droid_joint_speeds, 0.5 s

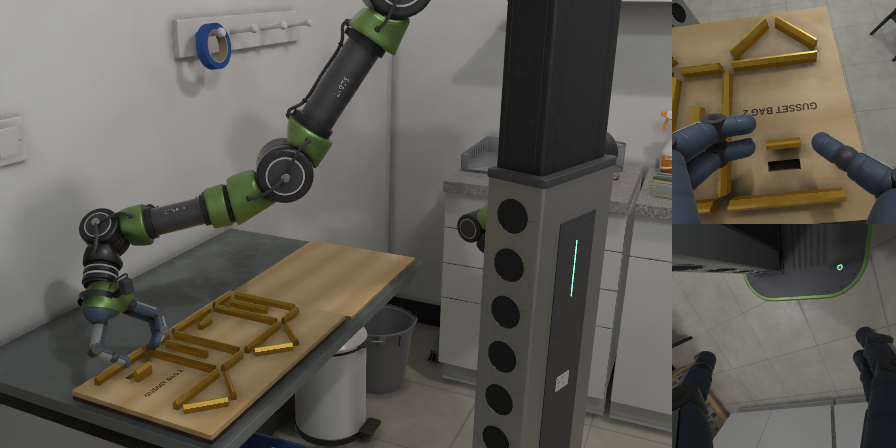R joints 0 -28 84 0 -113 0, 71 -220 715, -28 0 -96, 96 0 -28, 126, tips 0 -75 146, 12 74 147, -12 74 147. L joints 53 26 52 -48 -80 -139, 250 662 864, -59 -21 -78, -18 98 -12, 46, tips 0 32 130, 12 -31 131, -12 -31 131. Torso joints 736. Base. Camera -803 1182 1484, 70 -64 -32, -68 -73 -1

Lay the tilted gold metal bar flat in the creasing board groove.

[0.00, 0.00, 0.00, 0.00, 0.00, 0.00, 0.00, 0.000, 0.000, 0.000, 0.000, 0.000, 0.000, 0.000, 0.000, 0.000, 0.00, 0.00, 0.00, 0.00, 0.00, 0.00, 0.00, 0.000, 0.077, 0.033, 0.000, -0.085, 0.031, 0.000, -0.084, 0.030, 0.000, 0.000, 0.000, 0.000]
